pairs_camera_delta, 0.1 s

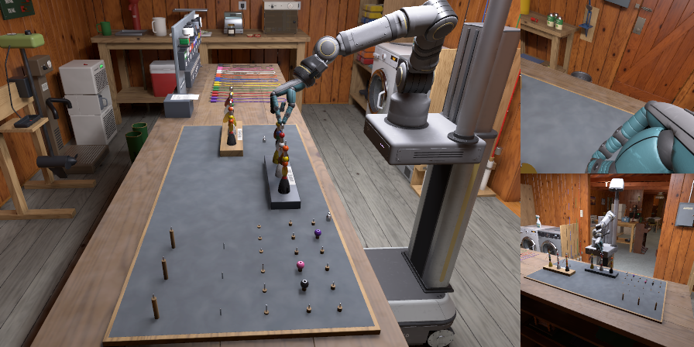R 56 -142 992, -6 100 2, -99 -6 11, 0, tips 13 32 104, 14 43 106, 5 37 57. Base. Camera 535, 0 -89 -46

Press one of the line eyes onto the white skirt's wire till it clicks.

position x=+0 y=+3 z=+1 rotation rx=+0.0 ry=+0.0 rz=+0.0 thumb thumb_x=+1 thumb_y=+5 thumb_z=-2 index index_x=+1 index_y=-4 index_z=-1 middle middle_x=+0 middle_y=+0 middle_z=+0 | base forward=+0 left=+0 turn_left=+0.0
